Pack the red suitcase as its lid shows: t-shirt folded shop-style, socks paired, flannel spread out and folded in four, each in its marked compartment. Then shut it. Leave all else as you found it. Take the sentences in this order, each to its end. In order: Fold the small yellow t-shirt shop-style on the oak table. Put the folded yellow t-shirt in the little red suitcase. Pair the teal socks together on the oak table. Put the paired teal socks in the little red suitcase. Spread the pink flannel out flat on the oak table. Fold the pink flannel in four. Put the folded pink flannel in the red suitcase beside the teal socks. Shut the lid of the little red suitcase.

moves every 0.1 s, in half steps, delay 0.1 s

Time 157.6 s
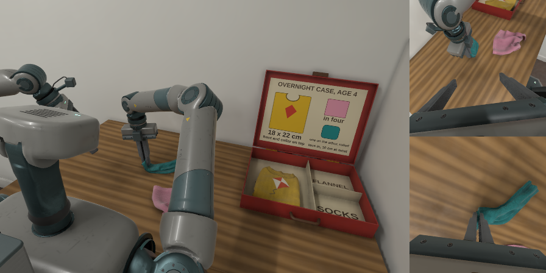C528 R450656471511599500599489496007e504567416 L412618445549585520538499408127e299579410

R520476497501500531500
R522478497501500531500
R522480497501500531500
R522482497501500529500
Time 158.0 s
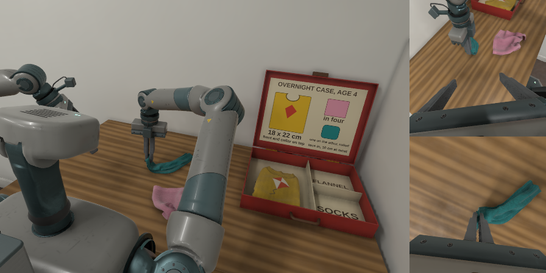C528 R453652471492600501600508496007e519567413 L411618445549585520538499408127e299579410

R524486496501500529500
R526488496501500529500
R526492496499500531500
R526494498499500531500
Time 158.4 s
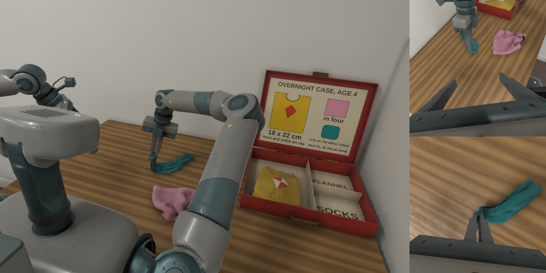C528 R457650471475597501597525497007e534571411 L411618445549585520538499408127e299579410

R526496498501500531500
R526500498501500531500
R524502496501500531500
R522506497501500531500
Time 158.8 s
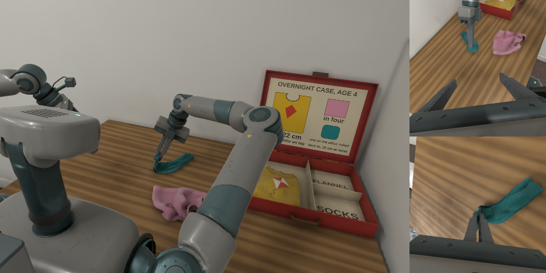C528 R461649471458591502591542497007e548579407 L411618445549585520538499408127e299579410

R520510497501500531500
R520512497501500529500
R518514498501502531500
R516516496501500531500
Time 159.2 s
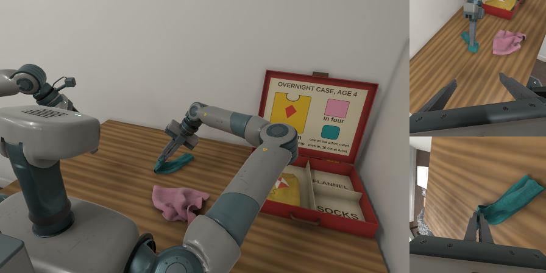C528 R465651471440580502580560497007e561592403 L411618445549585520538499408127e298579410

R512518497501500531500
R509518496501500529500
hold
R503506497500500510500
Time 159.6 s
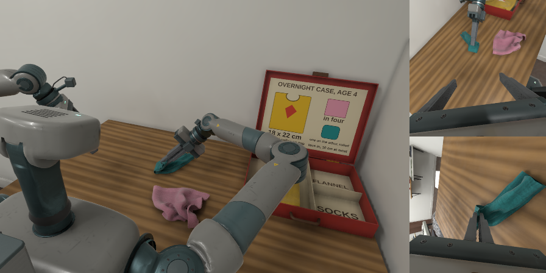C528 R467655471427569503569573497007e568604400 L412618445549585520538499408127e298579410

hold
hold
hold
hold
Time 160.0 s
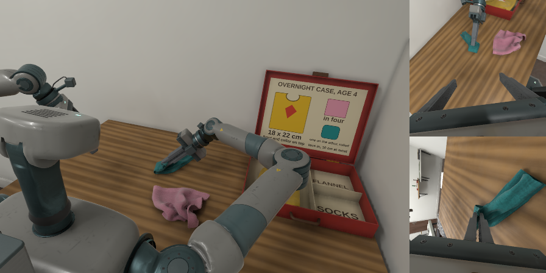C528 R467655471426567503567574497007e569605400 L412618445549585520538499408127e298579410

hold
R503500497
R505502497500500500507
R503500497
R500496498500500500507e495494503
R496492499
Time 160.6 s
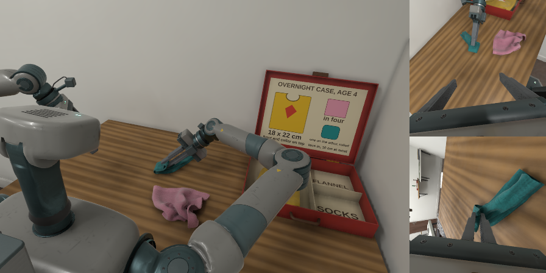C528 R468656470426567503567574497020e569605400 L412618445549585520538499408127e298579410

R494490499502500500507
R493490498
R493490498500500500507
R493492498
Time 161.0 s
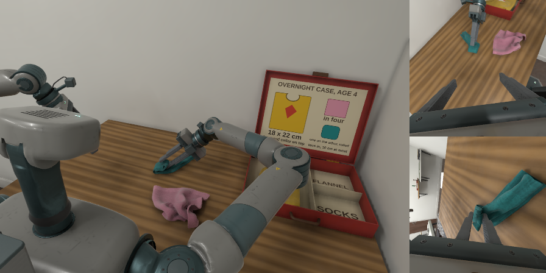C528 R467655471426567503567574498027e568603400 L411618445549585520538499408127e299579410

R494492499
hold
R500494498
hold
